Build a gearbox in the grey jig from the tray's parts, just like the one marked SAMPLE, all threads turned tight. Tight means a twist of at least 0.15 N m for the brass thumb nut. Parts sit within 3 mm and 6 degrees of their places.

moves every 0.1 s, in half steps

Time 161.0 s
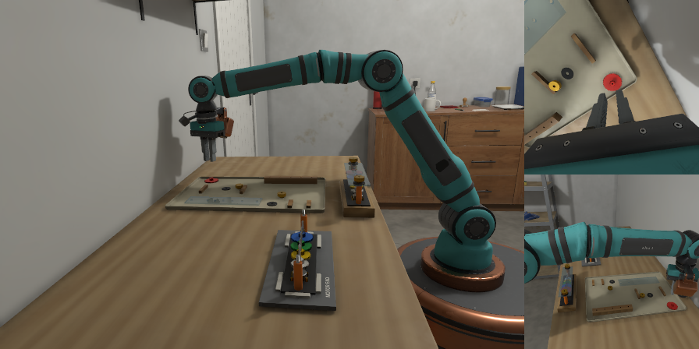C516 R452574543500600500416500554018

hold
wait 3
R502496496
R501496494
hold
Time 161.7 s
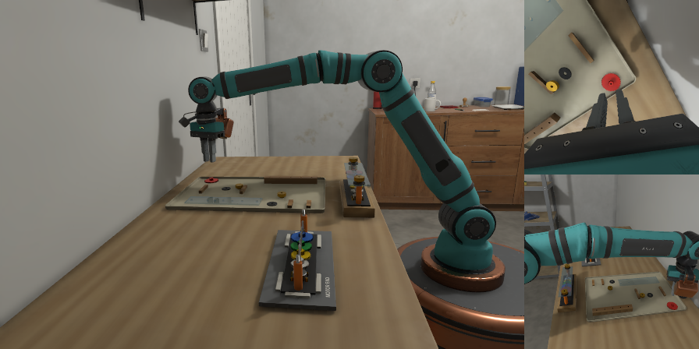C516 R452575543500600500416500554018

hold
hold
R503516498
R503536498
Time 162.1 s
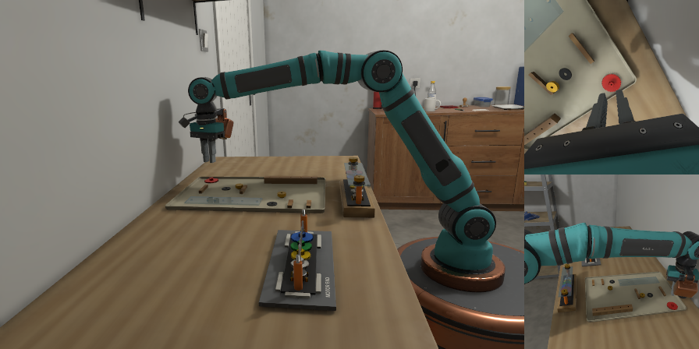C516 R452576542500600500416500554018

R502562499
R502576499
R502570499
R502554499
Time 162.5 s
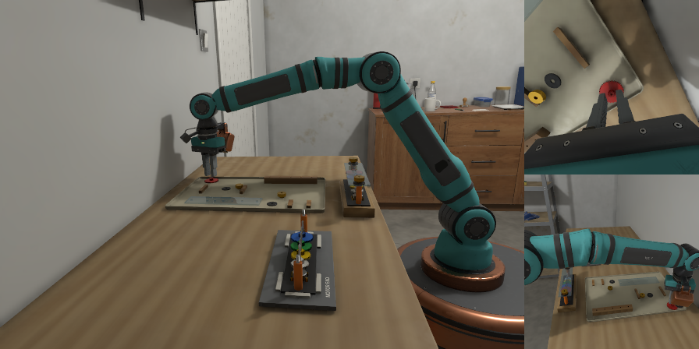C516 R452588542500600500416500554018

R503528501
hold
hold
hold
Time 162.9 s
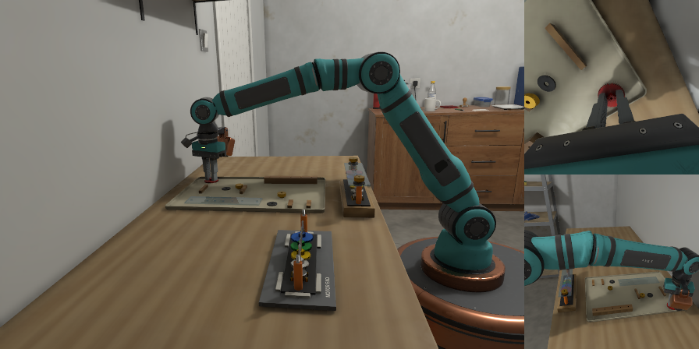C516 R452591543500600500416500554018

R502496499500500500482
R502494499
hold
R502490499
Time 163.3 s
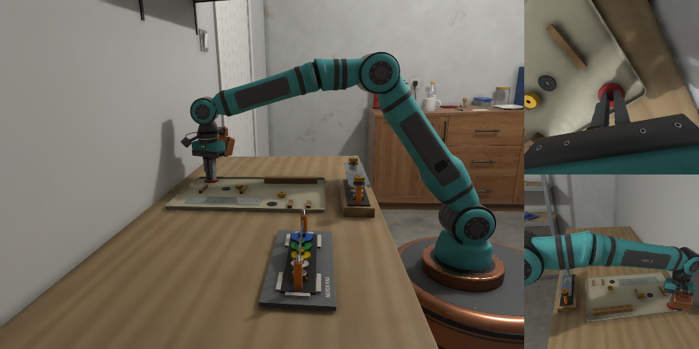C516 R452591543500600500416500554010

R503476498
R503454498
R503418498
R505392492
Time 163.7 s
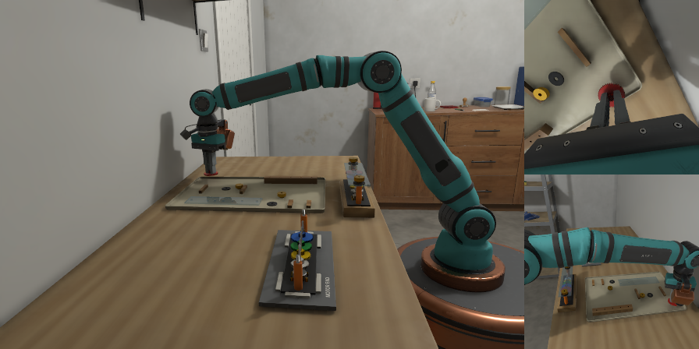C516 R452582542500600500416500554010

R520398461
R538424426
R553458394
R561480380
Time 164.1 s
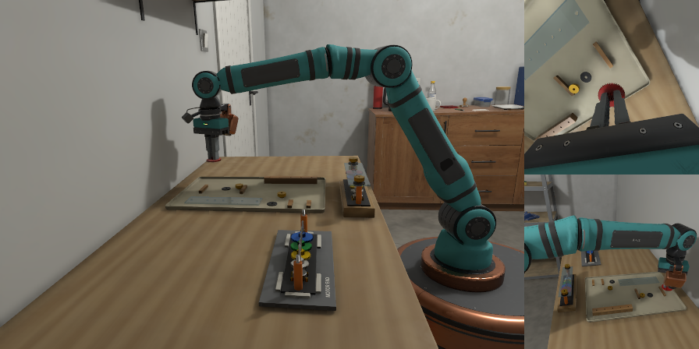C516 R457570533500600500416500554010

R563494376
R564498374
R565496375
R565496375
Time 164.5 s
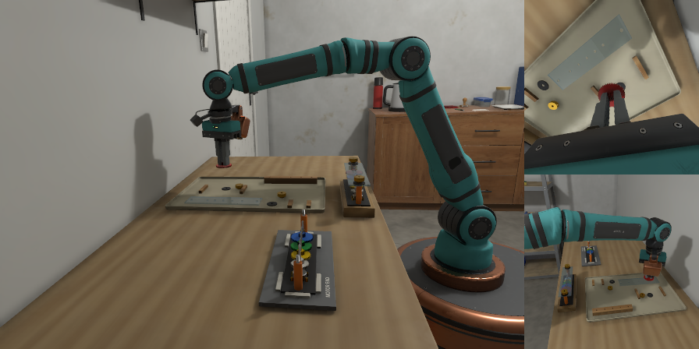C516 R469570509500600501416500554010

R565496375
R564498373
R564498373
R565498375
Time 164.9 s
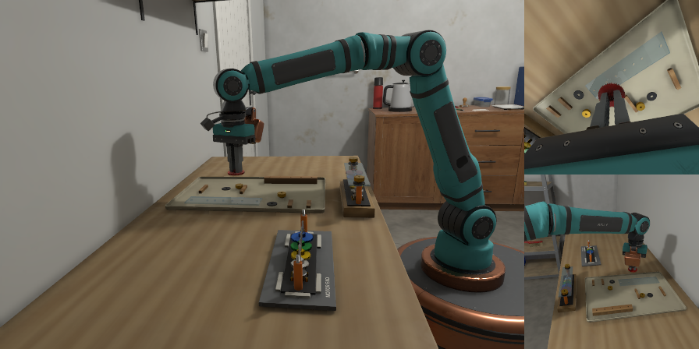C516 R478570490500600501416500554010

R565496375
R566496377
R565496375498498501500
R563498376
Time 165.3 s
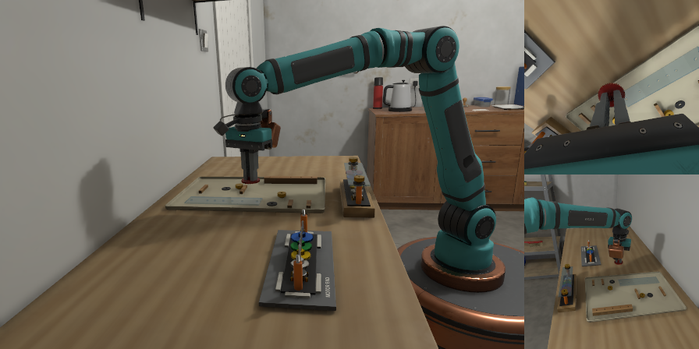C516 R490570466499600501416499554010

R563498376
R564498377
R564496377
R564496377499498498500
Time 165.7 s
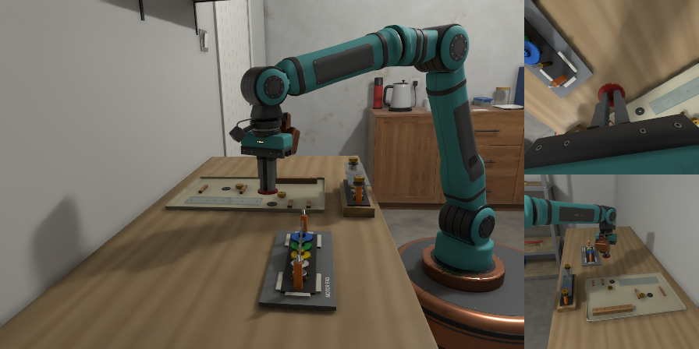C516 R501570444499600501415499553010

R564496377
R564496377
R563498378
R559500386
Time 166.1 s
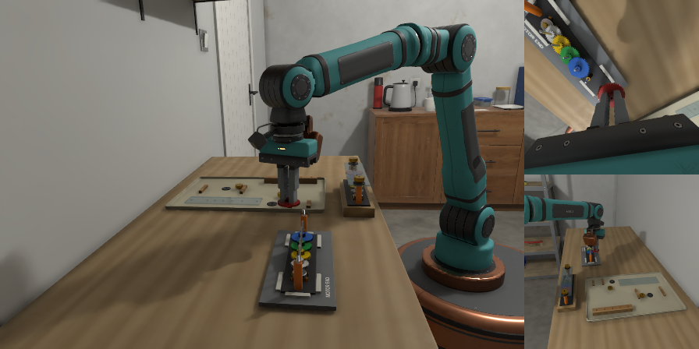C516 R510570426500600501415499553010

R545514413
R528524447
R512522478
R506512494
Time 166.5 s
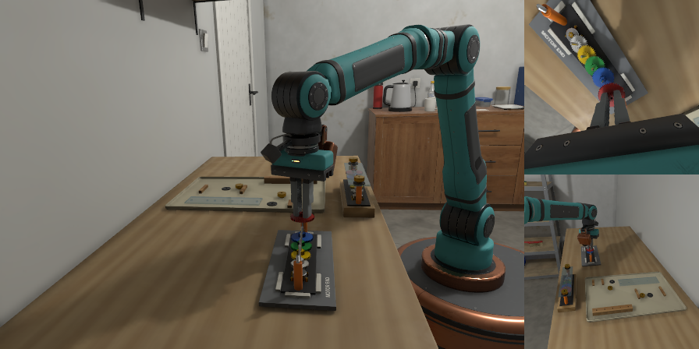C516 R516574414500600500415500553010

hold
hold
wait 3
R500496504
R500496507
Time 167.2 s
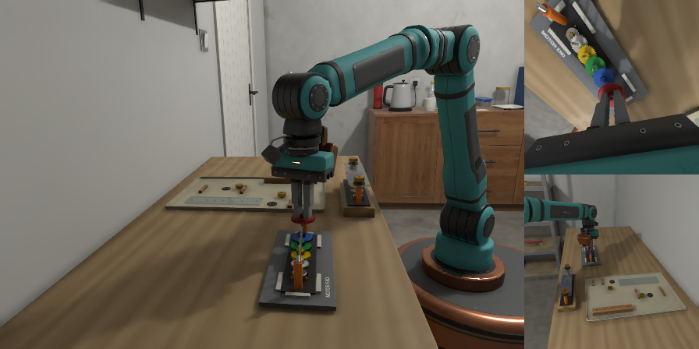C516 R516574414500600500415500553010

hold
hold
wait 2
R502500503
R504506502
